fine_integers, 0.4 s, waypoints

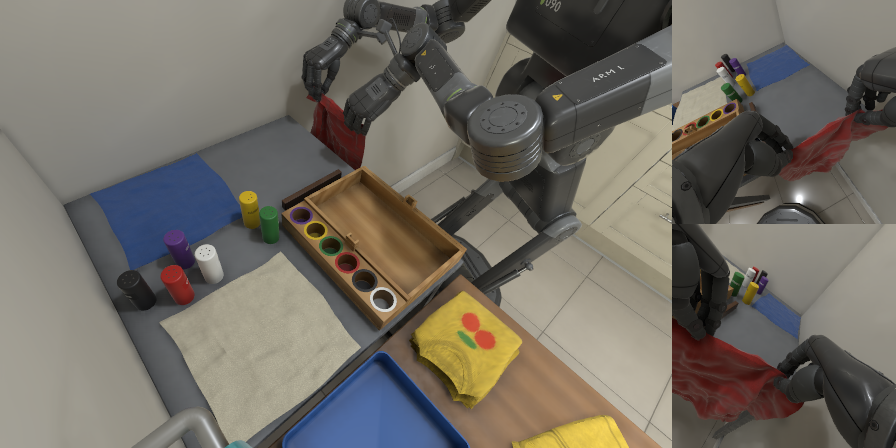R 433 -285 110, 19 14 -97, 90 37 23, 0, tips 17 40 124, 23 51 126, 8 50 126, -13 47 122, -27 49 109. L 376 -158 110, 2 -33 -94, -95 -31 9, 0, tips 17 -45 123, 22 -57 126, 4 -51 124, -12 -48 122, -28 -50 109. Base. Camera 675 500 608, -25 -57 -78, -95 30 8
43277,-28502,10972,16840,25301,3355,0,1704,4043,12371,2280,5114,12578,804,4970,12625,-1271,4707,12182,-2720,4899,10949,37650,-15816,11044,23291,-16561,3042,0,1743,-4536,12252,2167,-5691,12622,399,-5145,12437,-1247,-4836,12176,-2790,-4987,10912,0,0,0

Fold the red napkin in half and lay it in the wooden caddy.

43795,-29165,8549,16913,25490,3066,0,1980,7160,10714,1960,3240,11647,507,3867,12038,-1271,4702,12183,-2711,4897,10949,38109,-16396,8605,23233,-16311,2871,0,1687,-5473,11877,2052,-4667,12271,412,-4977,12368,-1248,-4835,12178,-2797,-4984,10912,-2,-2,3
